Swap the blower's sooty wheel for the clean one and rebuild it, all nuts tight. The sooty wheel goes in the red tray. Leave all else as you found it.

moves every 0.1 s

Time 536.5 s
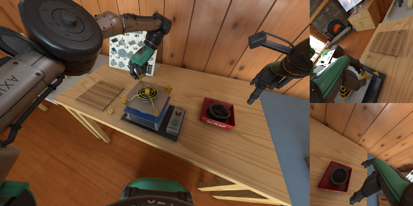C549 R591562323500600500561500579096t515488623i523606624m506606626r490540566l478539560e632527240 L485574364500600500585500552019t514469624i524436625m506435626r490457556l478459551e466515304 E504541

L500504500t502489497
hold
hold
hold
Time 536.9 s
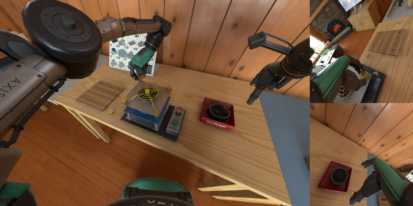C549 R591562323500600500562500579096t515488623i523606624m506606626r490540566l478539560e632527240 L485575364500600500585500552019t515470624i524436625m506435625r490457556l478459551e465517305 E504541

L500500499
hold
L499501499
L499502500
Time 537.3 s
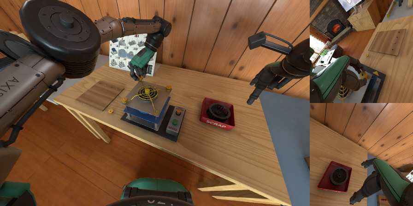C549 R591562323500600500561500579096t515488623i523606624m506606626r490540566l478539560e632527240 L485575364500600500585500552019t515470624i524436625m506435625r490457556l478459551e465517305 E504541

L500502500
L500502500
L500502500e498505502
L500502500
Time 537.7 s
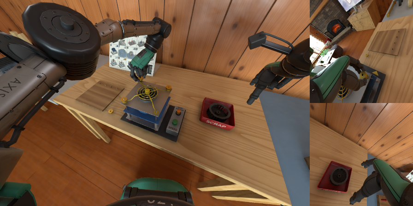C549 R591562323500600500561500579096t515488623i523606624m506606626r490540566l478539560e632527240 L485576364500600500585500552019t515470624i524436625m506435625r490457556l478459551e465518305 E504541

hold
hold
L500500499
hold
hold
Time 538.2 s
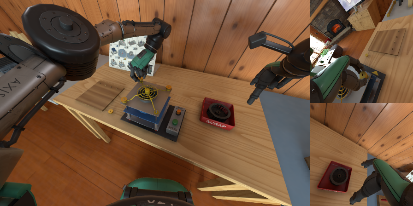C549 R591562323500600500561500579096t515488623i523606624m506606626r490540566l478539560e632527240 L485577364500600500585500552019t515470624i524436625m506435625r490457556l478459551e464518305 E504541

L500501500
L499503500
L499504499t501488497i498506498m500507497
L499503499500501500500
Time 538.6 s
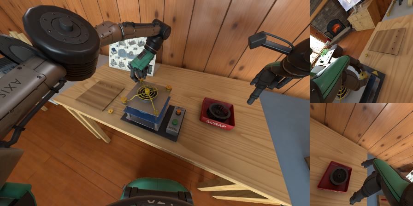C549 R591562323500600500561500579096t515488623i523606624m506606626r490540566l478539560e632527240 L485578364500600500585500552019t515470625i524437625m506436625r490457556l478459551e464518305 E504541

L499502499500508500500t501486496
L499501499500517500500t501484495
L499500500500533500500t501482495i499506498m500507498
L500500500500548501500t500481494
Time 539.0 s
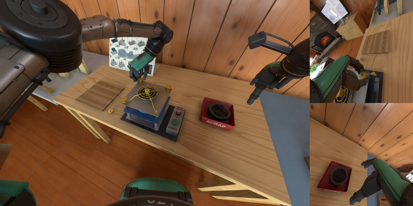C549 R591562323500600500561500579096t515488623i523606624m506606626r490540566l478539560e632527240 L485578364500600500596500527018t516470625i523437625m506437625r490457556l478459551e458513305 E504541

L499500499500554501500i499507498
L499500499500555501500e454483494
L499500500500555501500
L499500500500556500500
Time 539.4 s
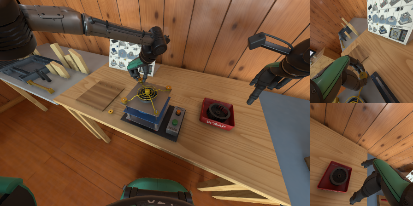C549 R591562323500600500561500579096t515488623i523606624m506606626r490540566l478539560e632527240 L485579364500600500580500440018t516470624i523437625m506436625r490457556l478459551e440505303 E504541

L499500500500556500500e451491485
L499500500501555500500
L499500500501555500500e452502482
L498500501500555500500
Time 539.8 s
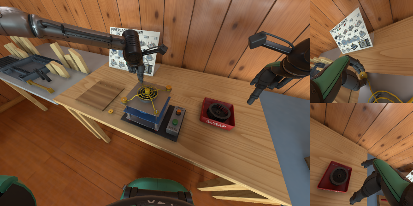C549 R591562323500600500561500579096t515488623i523606624m506606626r490540566l478539560e632527240 L485579363500600500509500400018t515470624i523436625m506436625r490457556l478459551e420504296 E504541

L498500501500551500500
L499500501501546500500
L499499501501543500500e481513492
L499500501500540500500
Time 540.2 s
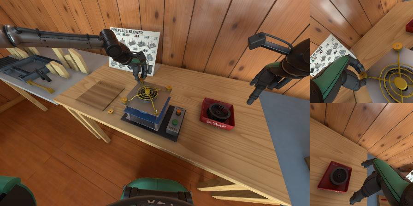C549 R591562323500600500561500579096t515488623i523606624m506606626r490540566l478539560e632527240 L485578363499600500444499417018t515469624i523436625m506436625r490457556l478459551e408509291 E504541

Re500500500 L499500502500538500500e490528502
L499500502500540499500e494542507
L499500502500542499500e503544511
L499500502499544500500
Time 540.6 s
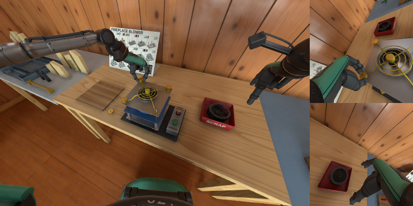C549 R591562323500600500561500579096t515488623i523606624m506606626r490540566l478539560e632527240 L485579363499600501406500465018t516469624i523436625m506436625r490457556l478459551e406524294 E504541

L499501501499549501500
L500501501499553500500t499483495m500509497
L500501501499555500500
L500501500499554501500
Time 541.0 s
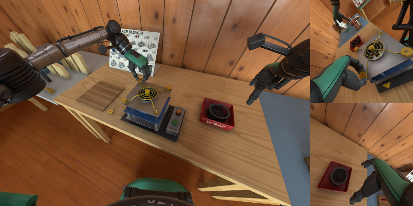C549 R591562323500600500562500579096t515488623i523606624m506606626r490540566l478539560e632527240 L485579364500600501409500542018t516469624i523436625m506436626r490457556l478459551e422531303 E504541

L501502500499548501500e565496517
L501502500499542501500
L500501499500535502500
L500501499499519502500
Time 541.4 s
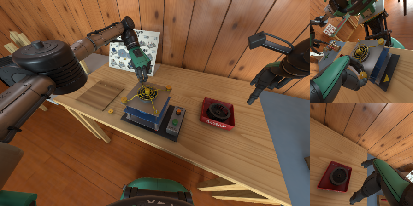C549 R591562323500600500562500579096t515488623i523606624m506606626r490540566l478539560e632527240 L485578364501600501443500582018t516469625i523437625m506436626r490457556l478459551e448530308 E504541

L500501499499506501500
hold
hold
Lt499489497i500504499m500506498
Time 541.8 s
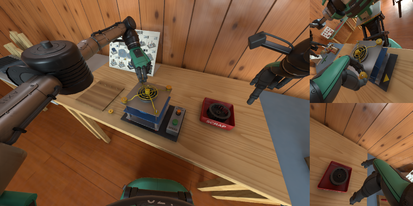C549 R591562323500600500561500579096t515488623i523606624m506606626r490540566l478539560e632527240 L485578364501600500448500585018t515470625i523437625m506436626r490457556l478459551e452530308 E504541

Lt500497500i500501500m500501500
L501501499500498501500t500501500i500499500m500499500
L500501499500496501500t500501500i500498500m500498500
L500501500499491500500t500501499i500497500m500498500
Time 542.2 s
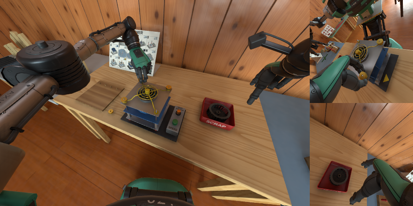C549 R591562323500600500561500579096t515488623i523606624m506606626r490540566l478539560e632527240 L485578363500600501444499583022t515472625i523436625m506434626r490457556l478459551e450530308 E504541

L500501500499482500500t500501500i500497500m500497500
L499500500500467500500t500506499i500494500m500495499r500501502l500501501e445499495
L499499500500454499500m500495500r500503503l500502505
L498498499500447498500t500504500m500497500r500501505l500501504
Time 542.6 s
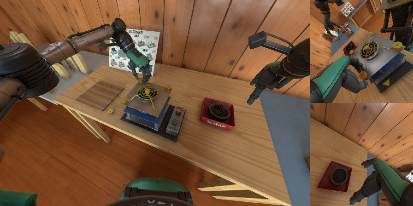C549 R591562323500600500561500579096t515488623i523606624m506606626r490540566l478539560e632527240 L485579363499600500410499543033t515477624i524430625m506429625r490459558l478460553e430530306 E504541

L499498499500445498500t500501500r500501503l500501503e438495475
L500498500500445498500r500499505l501501505
L500498500501447498500r500501505e461483476
L500499500501451498500r500501505e473477480
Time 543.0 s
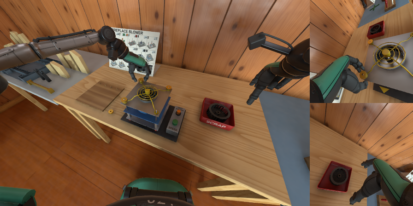C549 R591562323500600500561500579096t515488623i523606624m506606626r490540566l478539560e632527240 L485579364499600500406499466033t515477624i524429625m506429625r490459564l479461559e409526296 E504541

L501498499500455498500r500500502
L501499499500458499500r500500501
L500499500501459499500e501477496
L500500500500460499500e504487501
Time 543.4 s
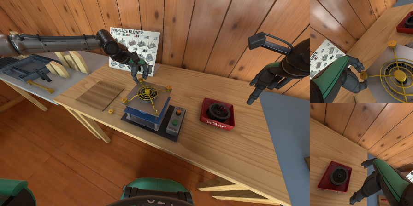C549 R591562323500600500561500579096t515488623i523606624m506606626r490540566l478539560e632527240 L485579363500600500444500417033t515477624i524429625m506429625r490460566l479461559e405516291 E504541

Re500500500 L500499500500457500500e510497507
L500500500500452500500
L501499501500448500500
L501500501500445500500e539491521
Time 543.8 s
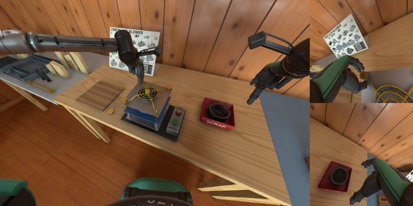C549 R591562323500600500561500579096t515488623i523606624m506606626r490540566l478539560e632527240 L485579363501600500513499401033t515477624i524429625m506429625r490460566l479461559e412514296 E504541

L501499501500444500500
L500499500499444501500e549497519
L500501499499444501500e553497516
L500500500499444500500
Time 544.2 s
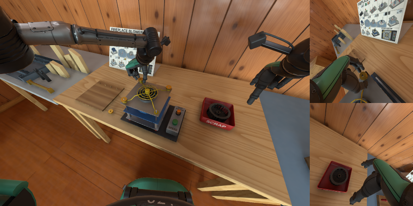C549 R591562323500600500562500579096t515488623i523606624m506606626r490540566l478539560e632527240 L485579364501600500576500435033t515477624i524429625m506429625r490460566l479461559e432512303 E504541

L501499500499444500500e549510510
L501501499498444500500
L501500499499445500500
L500501498499448500500e545513501
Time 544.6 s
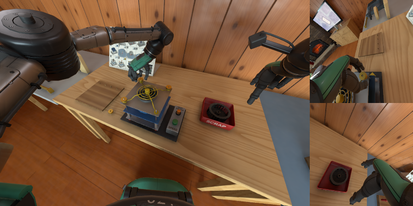C549 R591562323500600500562500579096t515488623i523606624m506606626r490540566l478539560e632527240 L485578363500600500598500522033t515477624i524429625m506429625r490460566l479461559e451519307 E504541

L499501498499455500500e544502495
L500497500500473500500
hold
hold
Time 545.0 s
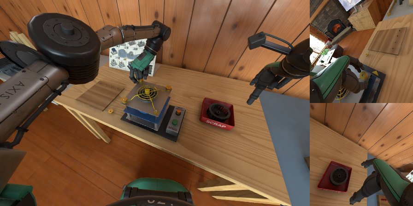C549 R591562323500600500561500579096t515488623i523606624m506606626r490540566l478539560e632527240 L485579364500600500585500553033t515477624i524429625m506429625r490460566l479461559e464521306 E504541

hold
hold
Li500499500m500501500
Lt500496500i500503500m500505500
L500499499
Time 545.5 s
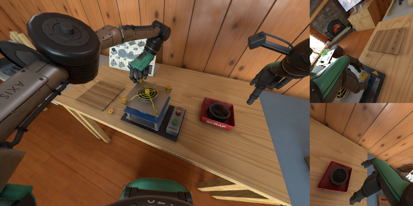C549 R591562323500600500561500579096t515488623i523606624m506606626r490540566l478539560e632527240 L485579364500600500585500552033t515477624i524429625m506430625r490460566l479461559e464520306 E504541

Lt500496500m500505499
Lt500496500i500503500m500505499
L500500500500501500500t500496500i500503500m500505500
L500500500500503500500t500501500i500503500
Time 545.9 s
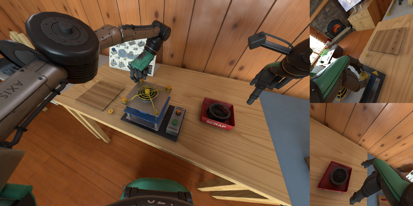C549 R591562323500600500561500579096t515488623i523606624m506606626r490540566l478539560e632527240 L485578363500600500586500552023t515473624i524434625m506436625r490460566l479461559e463520306 E504541

L500500499500510500500i500503500m500499500
L500500499500518500500i500503501
L500500500501533500500i500503501
L500499501501547500500i500505500e468470496
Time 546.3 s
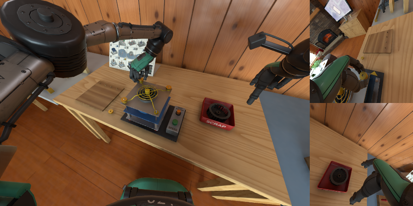C549 R591562323500600500561500579096t515488623i523606624m506606626r490540566l478539560e632527240 L485579363500600500597500525024t515475624i524436626m506436625r490460566l479461559e457515306 E504541

L500499500500554501500t500496500i500503499m500502500
L500499499500555501500t501489498i499505498m500505499r500500498l500499499
L501500499500555501500t501484495i499507497m500508497r500500497l501500497e458480489
L501499499500555501500t500484495i499508497
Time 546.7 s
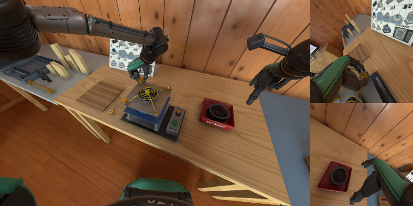C549 R591562323500600500561500579096t515488623i523606624m506606626r490540566l478539560e632527240 L485579364500600500584500446019t516471624i524438625m507437625r490460564l479461558e440504302 E504541

L500499499500555500500t500484495i499510497m499509497r500500497l501500497e454489485
L499499499500555500500r500500497
L499499499501555500500l500500498e453503483
L499499499501554500500r500500497l500500498
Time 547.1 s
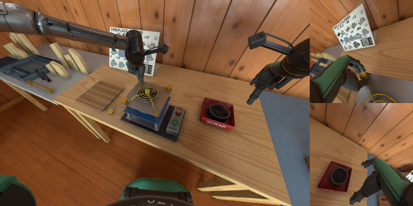C549 R591562323500600500561500579096t515488623i523606624m506606626r490540566l478539560e632527240 L485579363499600500528500404018t516471624i524438625m506437625r490460561l479461555e421502295 E504541

L499499499500549500500
L499499500500544500500t499485496r500499497l500499498e473513489
L499499500500541500500
L499499500500539500500
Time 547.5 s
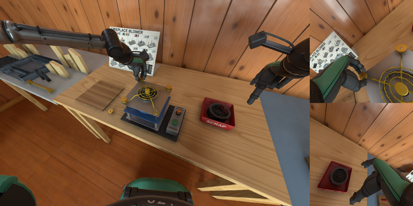C549 R591562323500600500561500579096t515488623i523606624m506606626r490540566l478539560e632527240 L485579363499600500450500413018t516471624i524438625m506437626r491459558l479460553e409508291 E504541

Re500499500 L499499501500538499500i498509497m500509496r499499499l500499499e487532502
L498500501499539500500e492543506
L498500501499542500500e502548511
L498500501499546500500r500499499l500499499
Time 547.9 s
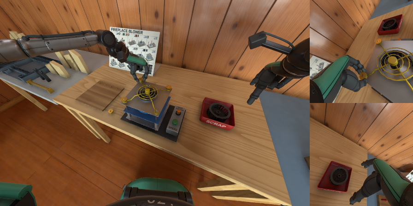C549 R591562323500600500561500579096t515488623i523606624m506606626r490540566l478539560e632527240 L485579363499600500414499449018t515471624i524439625m506437625r490458557l478459552e406524294 E504541

L498501501499550500500
L498501501499554500500
L498501501499555501500
L499501500499554501500
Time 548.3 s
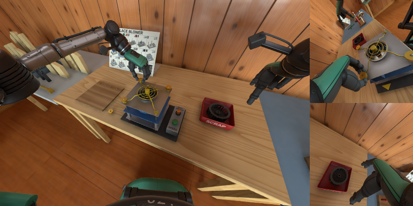C549 R591562323500600500561500579096t515488623i523606624m506606626r490540566l478539560e632527240 L485578363500600501406499533018t516470624i524438625m506437625r490458556l478458551e422532303 E504541

L499501500499548501500e564496517
L499502500499541501500
L499501500499534502500
L500501499499519502500
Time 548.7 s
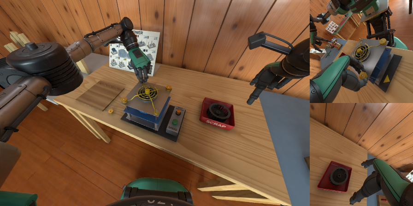C549 R591562323500600500562500579096t515488623i523606624m506606626r490540566l478539560e632527240 L485579364501600501439500579018t516470624i524438625m506437625r490458556l478458551e448530308 E504541

L500501499499506501500
hold
hold
Lt499490497i499506498m500506497
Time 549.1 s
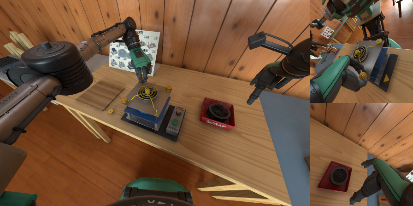C549 R591562323500600500561500579096t515488623i523606624m506606626r490540566l478539560e632527240 L485578363501600500448500585018t515471624i524439625m506437625r490458556l478458551e452530308 E504541

Lt500498500i500501500m500501500
L500501500500499500500t501500500i500499500m500499500
L500500500500496500500t500501500i500498500m500498500
L499501500500490500500t500501500i500497500m500498500
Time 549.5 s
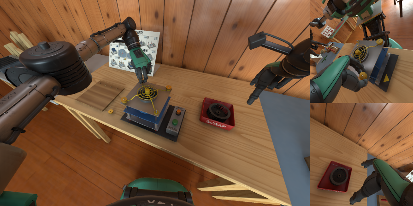C549 R591562323500600500561500579096t515488623i523606624m506606626r490540566l478539560e632527240 L485579363500600500446500584020t516473625i524438625m506436625r490458556l478458551e450530308 E504541

L499501501500483500500t500502500i500497500m500497500
L499500501500468500500t500505500i500493500m500494500r500501502l500501501e449500494
L500498500500454499500t500504500m500494500r500503503l501503503
L499498499500447498500i499495500m500496500r500501506l500501504
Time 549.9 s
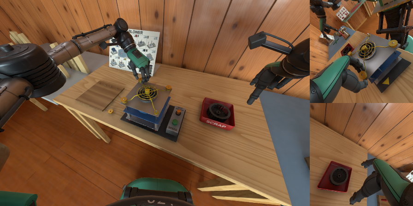C549 R591562323500600500561500579096t515488623i523606624m506606626r490540566l478539560e632527240 L485579364499600500414499552031t516477624i524431625m506430625r490459558l478460552e430531306 E504541

L499498499500445498500m500499500r500501504l500501503e439496476
L500498499500446498500i500499500r500500503l500499504
L500498499501447498500r500500502l501501504
L501499500501451498500r500500502l501501504e472482480
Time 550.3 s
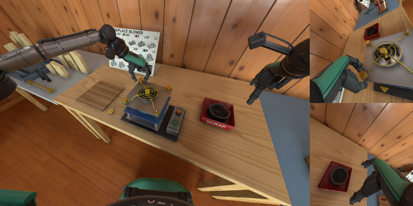C549 R591562323500600500561500579096t515488623i523606624m506606626r490540566l478539560e632527240 L485579363499600500403499474033t516477624i524429625m506429625r490460562l478460557e408528296 E504541

L501499500501456498500r500500502
L500499500500459499500r500500502
L500499499500459499500t499500500r500500502
L501499499500459499500
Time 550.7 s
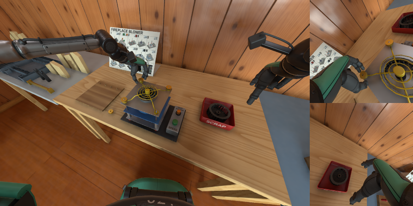C549 R591562323500600500561500579096t515488623i523606624m506606626r490540566l478539560e632527240 L485579363500600499432499427033t516477624i524429625m506429625r490460565l479461559e404520291 E504541

L501499500500457499500
L501500501500452500500
L501500501500448500500
L501499501500445500500e539490520
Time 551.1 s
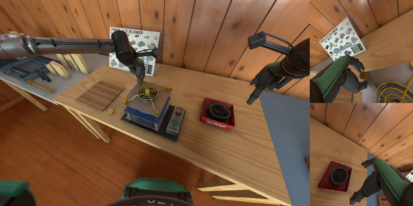C549 R591562323500600500561500579096t515488623i523606624m506606626r490540566l478539560e632527240 L485579363501600499493500400034t515478624i524429625m506429625r490460566l479461559e412516296 E504541

L500499500500444501500
L500499500499444501500
L501501499499444500500e550503517
L500500499499444500500
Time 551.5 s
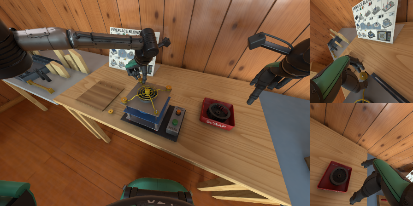C549 R591562323500600500562500579096t515488623i523606624m506606626r490540566l478539560e632527240 L485579364501600500569499427034t515478624i524429625m506429625r490460566l479461559e431515304 E504541

L500500499498444501500e552503509
L501500499498445500500e552504506
L501499499499445500500
L500501498499447500500e545513500
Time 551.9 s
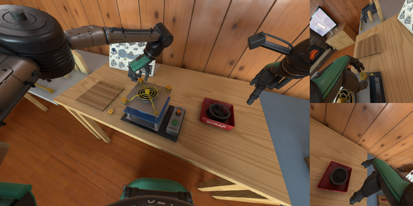C549 R591562323500600500562500579096t515488623i523606624m506606626r490540566l478539560e632527240 L485579364500600501599499512034t515478624i524429625m506429625r490460566l479461559e451519307 E504541

L499502498499454500500e545505497
L500498500500474500500
L501497500500492500500
L500499499500499500500
